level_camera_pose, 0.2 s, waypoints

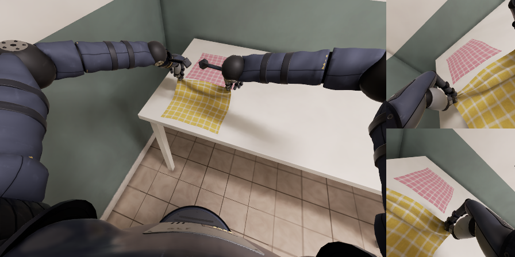R 154 452 525, 5 99 14, 37 -15 92, 0, tips 16 40 124, 21 47 125, 8 49 126, -13 47 122, -28 49 109. L -59 455 598, 5 99 14, -37 15 -92, 0, tips 16 -38 125, 23 -50 125, 8 -48 126, -13 -47 122, -28 -49 109. Base. Head 8 56. Camera 556, 0 83 56, 100 0 0
R538613381505599514537485592000t500500500i500500500m500500500r500500500l500500500 L485614400505599514463515408000t500500500i500500500m500500500r500500500l500500500 B500500500 E500500

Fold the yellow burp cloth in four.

R537611378504599512537487592000t504533483i497482491m497489493 L484613396505599512464513408000t503464482i495520490m497509495 B500500501 E501500
